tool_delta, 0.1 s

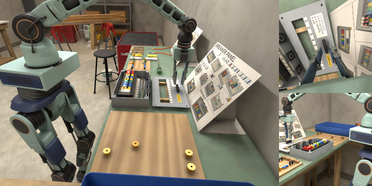R 217 408 792, 1 100 0, 100 -1 -6, 28. Base. Camera 486, 1 53 85, 100 -1 0

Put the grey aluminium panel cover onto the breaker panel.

R501499518
